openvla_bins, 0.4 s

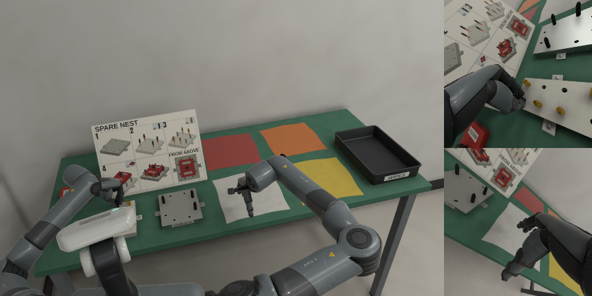R 86 187 1217, 6 82 57, -19 -56 81, 96, tips 17 -13 122, 29 106 123, 6 107 125, -18 107 121. L -402 206 1332, 5 82 57, -52 51 -68, 6, tips 16 -32 124, 24 -55 126, 6 -54 125, -13 -40 67. Base. Camera 1778, -6 -82 -58

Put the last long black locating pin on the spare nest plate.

128 128 128 128 128 128 255 128 128 128 128 128 128 128 128 128 128 128 128 128 128 128 128 128 128 0 129 118 126 128 135 126 128 129 126 128 128 126 128 128 128
